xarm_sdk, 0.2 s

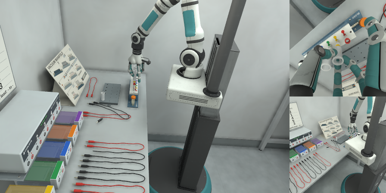R 403 -111 184, 1 0 -100, 98 20 1, 15, tips 0 -15 145, 89 -29 145, 9 13 146, -9 13 146, -89 -29 145. Base. Camera 143 1178 843, 12 -84 -53, -98 -19 9
arm.set_servo_cartesian([403.3, -111.2, 184.5, 179.4, 0.3, 101.8])
arm.set_gripper_position(83)
arm.move_thumb(0.0, -15.0, 145.3)
arm.move_index(88.9, -28.9, 144.7)
arm.move_middle(9.5, 13.1, 145.8)
arm.move_ring(-9.2, 12.9, 146.2)
arm.move_little(-89.0, -29.0, 144.7)
base.move(0.0, 0.0, 0.0)

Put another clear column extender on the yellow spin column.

arm.set_servo_cartesian([403.0, -110.8, 174.5, 179.4, 0.3, 101.8])
arm.set_gripper_position(3)
arm.move_thumb(0.0, 12.2, 125.0)
arm.move_index(88.6, -28.9, 144.9)
arm.move_middle(-6.9, -8.8, 127.4)
arm.move_ring(7.4, -11.0, 125.7)
arm.move_little(-88.7, -28.9, 144.8)
base.move(0.1, -0.1, 0.0)
